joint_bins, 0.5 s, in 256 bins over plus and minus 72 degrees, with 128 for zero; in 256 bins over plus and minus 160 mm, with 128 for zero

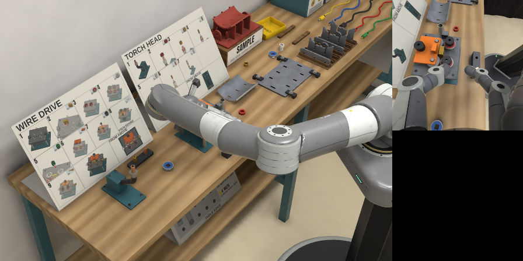R joints -22 81 -78 87 7 90 153, 480 -337 1012, -58 -42 -70, -61 79 3, 26, tips 0 -26 176, 30 123 158, 0 24 179, -30 123 158. Torso joints 839. Base. Camera 879 988 2221, -20 -71 -68, -96 26 0

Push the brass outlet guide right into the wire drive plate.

110 122 135 167 155 88 116 45 128 128 128 128 128 127 128 128 128 128 129 128 128 128 128 128
